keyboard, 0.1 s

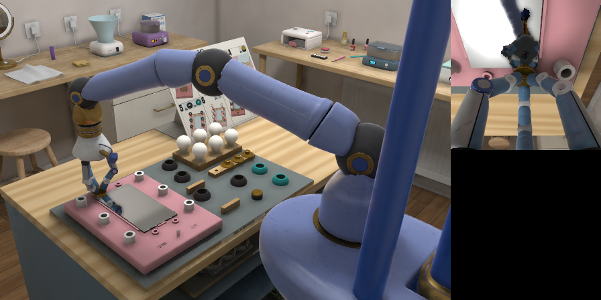R -321 630 1011, 0 100 0, -96 0 -29, 8, tips 0 -14 146, 8 6 147, -12 4 147. Base. Camera 696, 0 46 89, 100 -1 0

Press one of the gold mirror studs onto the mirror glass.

> f2 w1 x8
